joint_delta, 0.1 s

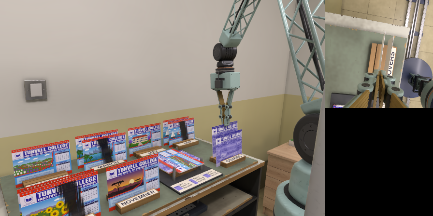R joints 23 20 124 -4 41 69, 533 -227 210, -10 0 -100, -100 -2 10, 0. Torso joints 157. Camera -147 731 498, 76 -62 -20, -63 -78 2

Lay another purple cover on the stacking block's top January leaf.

R470496477490545471500
